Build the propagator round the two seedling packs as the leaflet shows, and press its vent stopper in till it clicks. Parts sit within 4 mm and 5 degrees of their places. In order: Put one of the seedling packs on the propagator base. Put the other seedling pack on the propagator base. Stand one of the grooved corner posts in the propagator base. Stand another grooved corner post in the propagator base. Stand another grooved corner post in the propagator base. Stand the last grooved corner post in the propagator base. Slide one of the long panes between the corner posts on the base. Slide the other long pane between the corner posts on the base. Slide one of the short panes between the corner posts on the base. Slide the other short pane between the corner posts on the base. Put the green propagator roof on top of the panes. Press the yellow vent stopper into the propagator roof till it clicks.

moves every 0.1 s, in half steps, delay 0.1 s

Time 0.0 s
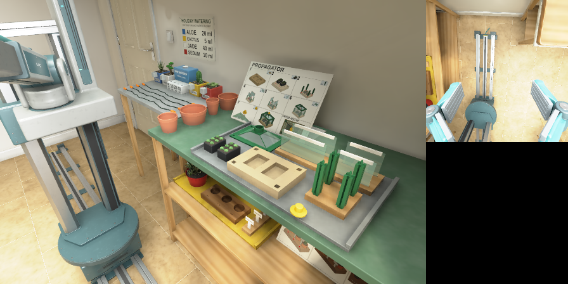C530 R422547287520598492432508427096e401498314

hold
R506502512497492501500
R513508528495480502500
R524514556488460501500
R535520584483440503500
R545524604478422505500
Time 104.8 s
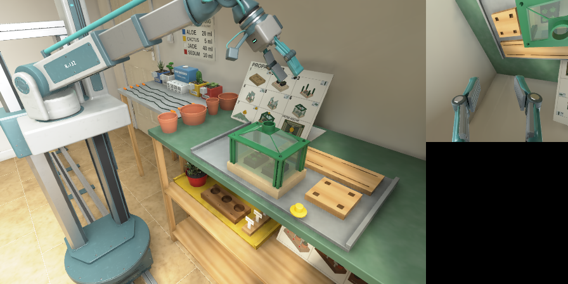C530 R545541399560578482474540588052e488505416

R520542430573582482500
R520542430572582484500
R520544430572582484500
R520546432573580486500
R518552440573582486500
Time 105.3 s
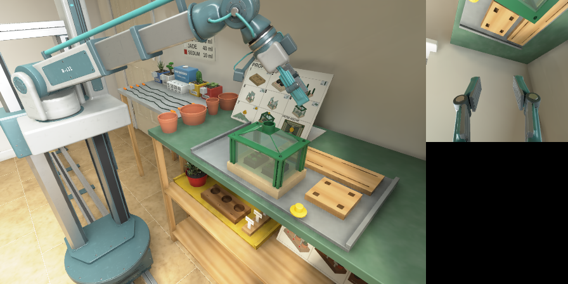C530 R549550384561578488533489594049e492512401

R514562451575582487497
R510572465574582489500
R508580475574582489500
R505584480575580492500
R503588484574580494500
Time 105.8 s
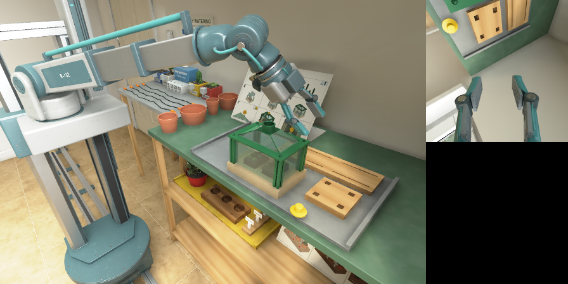C530 R552563375563578493572446543046e495524389

R502590487576580494500
R502590492575582496500
R503594495575582496500
R503596495574580498500
R501600494576580499500
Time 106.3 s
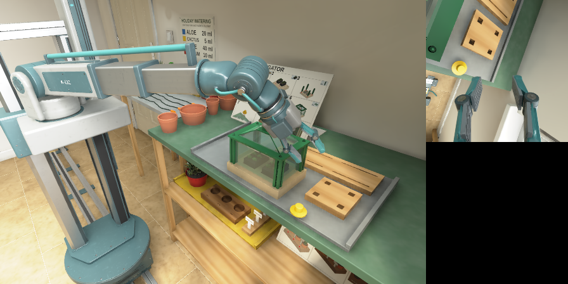C530 R553582372563577499572440466046e495540384

R500604496578580500500
R500606496575580501500
R501608498572576502500
R500598500564568504500
R500582500552554503500
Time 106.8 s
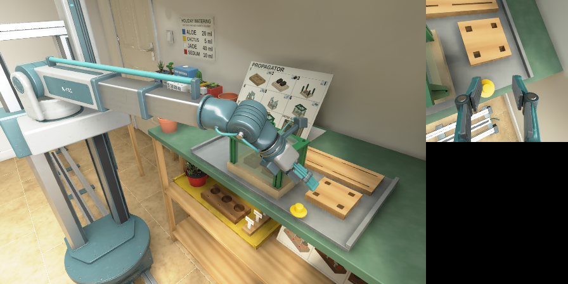C530 R553604371565576504535475410046e495559381

R500556500536536504500
R500530500520520501500
hold
hold
hold
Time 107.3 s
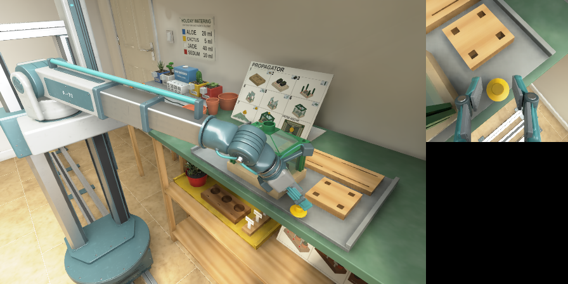C530 R554615371565576506510500400046e495569379

hold
R498514499
R498528499
R498538499
R500538500
R500528500
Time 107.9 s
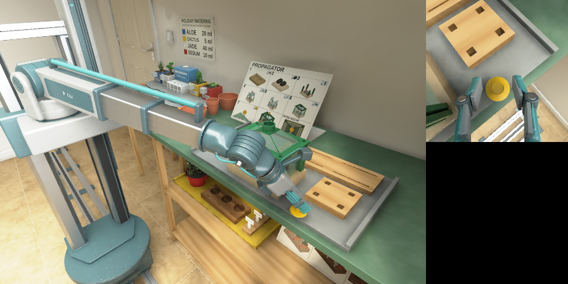C530 R553619371565576506510500400046e495572379

hold
hold
R500500500499500502460
R500500500499500502460
R500500500500500500460
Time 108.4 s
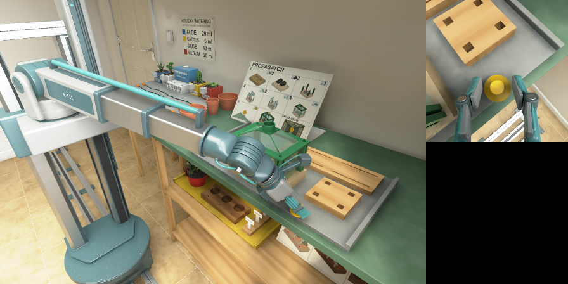C530 R553622371565576506510500400046e495575379

R500500500500500500460
hold
hold
hold
hold
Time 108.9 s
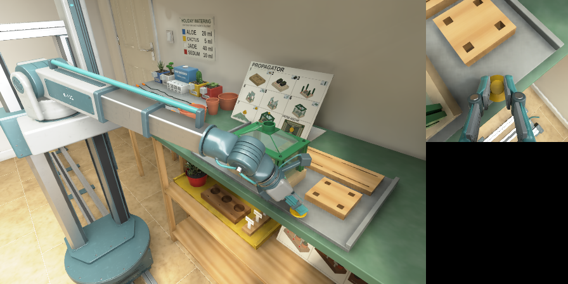C530 R553622371565576506510500400020e495575379

hold
hold
R500480500
R500456500
R499420502
R499394506
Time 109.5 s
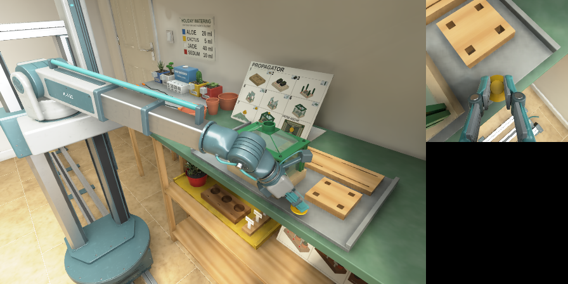C530 R553618371565576506510500400020e495573379

R497374512
R494366522
R488370539
R483378558
R476394582
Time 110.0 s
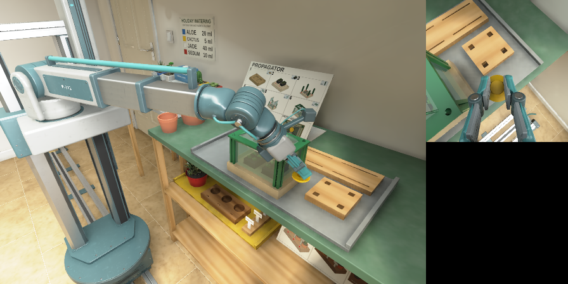C530 R552592375564576506510500400020e494551383

R469410601
R466420612
R462424615
R464426616
R465430614
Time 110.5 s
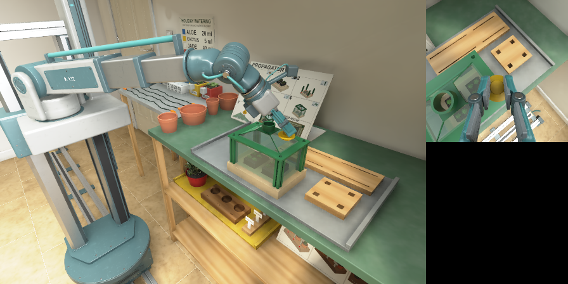C530 R545573397564576506509500400020e487535401

R467456611
R468488598
R478520569
R487538540
R495534515
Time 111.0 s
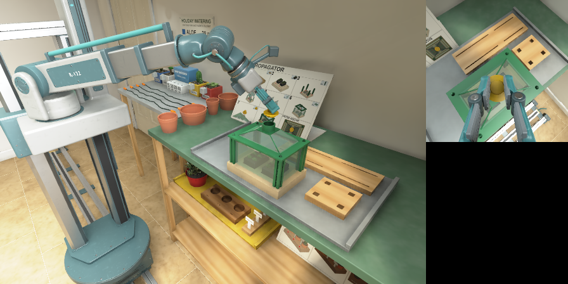C530 R539569416565576506509500400020e479529419

hold
hold
hold
hold
R500512500
R499524502
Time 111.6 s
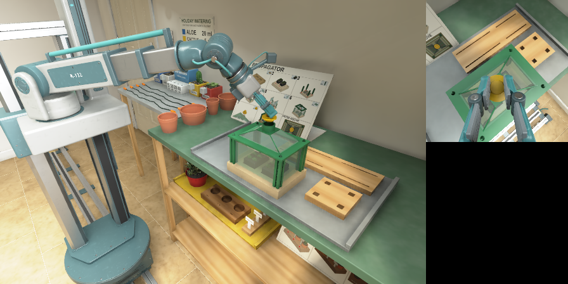C530 R539572417565576506510500400020e478532421

R499532502
R500532500
R500530500
R500528500
R500526500
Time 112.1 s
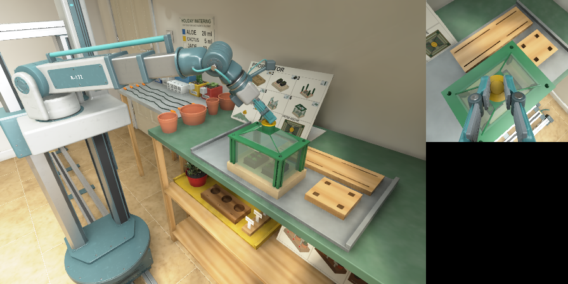C530 R539577418565575506510500400020e478537421

hold
R500518500
R500510500
R500502500
R500496500
R500494500
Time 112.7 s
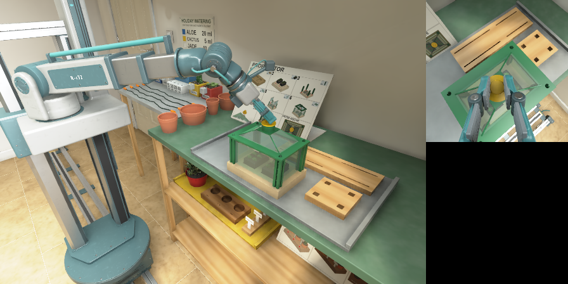C530 R539577418565575506509500400020e478537421

hold
hold
hold
hold
R500502500
R500504500
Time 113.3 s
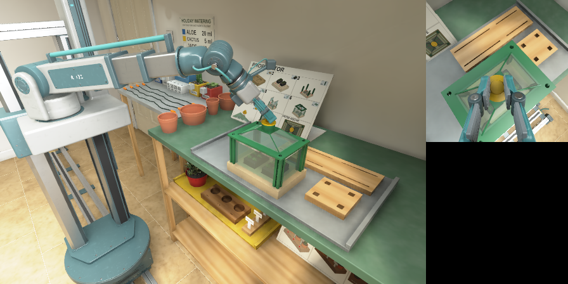C530 R539576418564576506510500400020e478536421

hold
R500502500500500500524
hold
hold
hold
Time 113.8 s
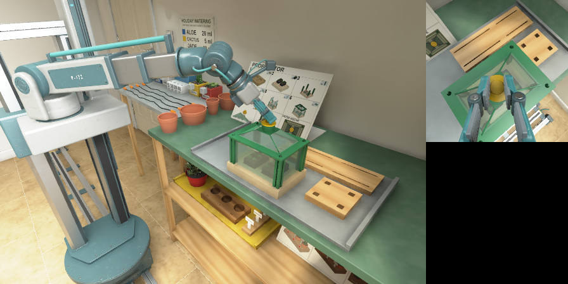C530 R539577418565576506510500400023e478536421

hold
hold
R500498500
R500484500
R497468501500500500506
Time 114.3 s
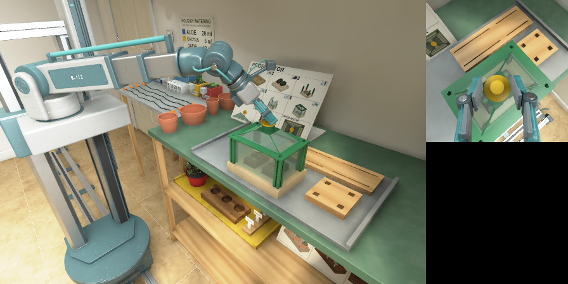C530 R539577418564576506510500400044e478536421

R489444504
R475428506500500500527
R448424511
R423432516500500500540
R411446519500500500540
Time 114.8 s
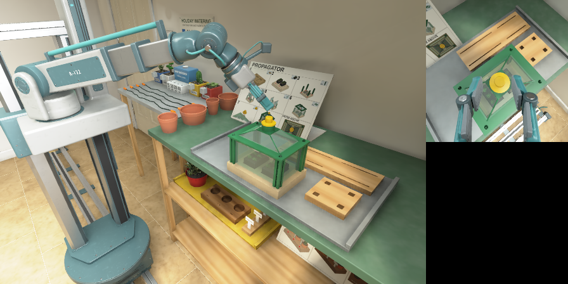C530 R534564419564576506510500400046e475527422

R411454519500500500540
R426466515500500500535
R446476512
R468486507
hold
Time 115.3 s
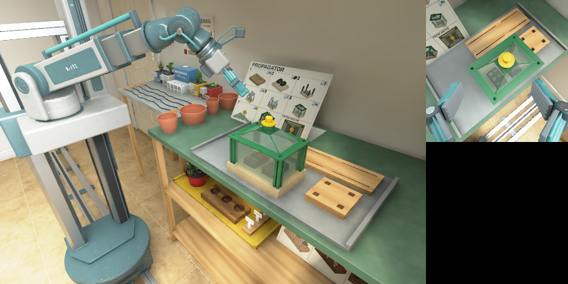C530 R518556422565576506509500400096e459520426

hold
hold
hold
hold
hold
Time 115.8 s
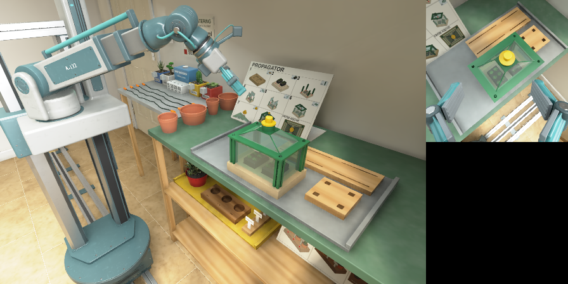C530 R517556422565576506509500400096e457519426

hold
hold
hold
hold
hold
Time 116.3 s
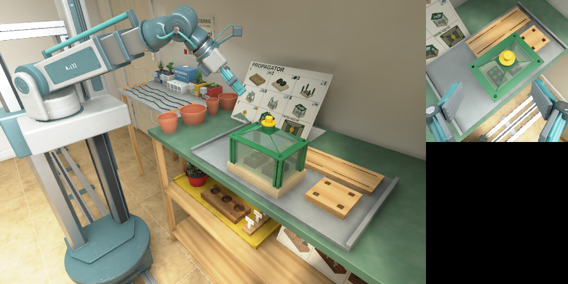C530 R517556422564576506509500400096e457519426

done
